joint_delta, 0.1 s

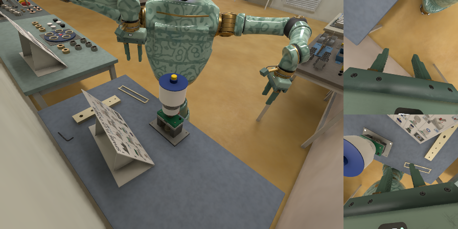R joints 141 55 -111 133 152 -104 110, 319 -214 421, 1 1 -100, -9 -100 -1, 41. L joints 125 71 -118 106 -114 105 82, 430 395 326, 0 0 -100, -99 14 0, 56. Torso joints 367. Base. Camera 1004 -83 792, -69 6 -73, 1 100 7

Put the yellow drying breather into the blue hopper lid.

R509519491506508481498500 L500500500500499500500500 B500500500
